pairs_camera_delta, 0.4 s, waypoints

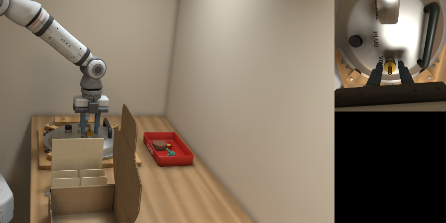R -267 66 1377, -11 95 30, 92 -2 38, 35. Camera 615, 11 -94 -31

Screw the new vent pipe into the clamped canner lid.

position x=+0 y=+0 z=+0 rotation rx=+5.7 ry=-49.0 rz=-15.6
